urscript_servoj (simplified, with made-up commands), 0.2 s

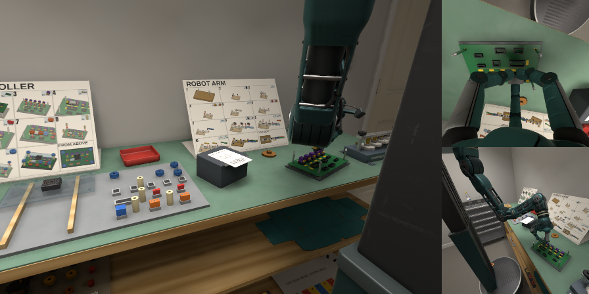R joints 44 20 99 -35 -96 -130, 342 -344 97, 0 0 -100, 28 96 0, 13, tips 0 -11 148, 9 5 149, -19 11 153. Torso joints 755. Base. Camera -167 290 365, 83 -43 -36, -45 -89 3
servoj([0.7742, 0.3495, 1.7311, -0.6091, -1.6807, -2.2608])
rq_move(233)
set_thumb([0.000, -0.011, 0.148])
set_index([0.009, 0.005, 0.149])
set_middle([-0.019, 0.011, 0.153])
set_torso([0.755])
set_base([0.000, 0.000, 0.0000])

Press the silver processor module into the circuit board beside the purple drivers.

servoj([0.7780, 0.3186, 1.6939, -0.6009, -1.6115, -2.2267])
rq_move(254)
set_thumb([0.000, -0.002, 0.143])
set_index([-0.006, -0.003, 0.138])
set_middle([0.007, -0.004, 0.137])
set_base([0.000, 0.000, -0.0001])
